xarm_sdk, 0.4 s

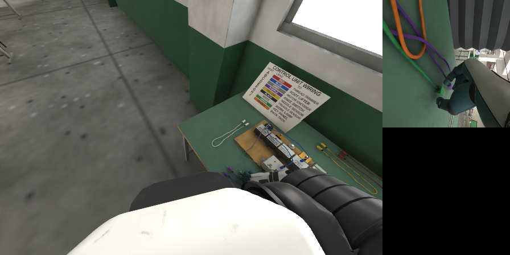R 154 -350 19, 66 21 -72, -31 95 -1, 17, tips 15 24 124, 15 69 126, 7 44 73, -10 40 65, -21 39 59. Base. Head -12 57. Camera 56 -21 781, 53 -11 -84, -21 -98 0
arm.set_servo_cartesian([153.9, -350.3, 18.9, -179.2, 44.0, -161.2])
arm.set_gripper_position(151)
arm.move_thumb(15.1, 24.4, 124.4)
arm.move_index(15.4, 69.4, 125.6)
arm.move_middle(6.7, 43.5, 73.5)
arm.move_ring(-10.0, 40.1, 65.4)
arm.move_little(-21.5, 39.1, 59.0)
base.move(0.0, 0.0, 0.0)
head.move(-12.3, 57.4)

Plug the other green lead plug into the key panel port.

arm.set_servo_cartesian([153.8, -350.5, 43.3, -179.2, 44.0, -161.2])
arm.set_gripper_position(147)
arm.move_thumb(15.5, 24.7, 124.3)
arm.move_index(15.4, 69.5, 125.3)
arm.move_middle(6.6, 43.9, 73.7)
arm.move_ring(-10.0, 40.1, 65.5)
arm.move_little(-21.2, 39.3, 59.6)
base.move(-0.1, 0.0, 0.0)
